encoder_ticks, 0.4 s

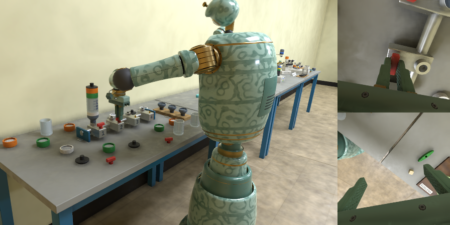R joints 121 93 -91 130 -128 136 115, 319 -404 321, 0 0 -100, 79 -61 0, 110. L joints 76 45 -81 89 -137 99 103, 522 261 88, 0 0 -100, 100 -1 0, 13. Torso joints 295. Base. Camera -446 1167 542, 56 -77 -30, -80 -60 5
3429,3104,1014,3526,593,3598,3359,110,2912,2556,1123,3064,495,3174,3224,13,295,0,0,2048

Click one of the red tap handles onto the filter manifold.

3428,3099,1013,3522,593,3598,3361,110,2898,2548,1123,3046,495,3158,3222,8,295,0,0,2048
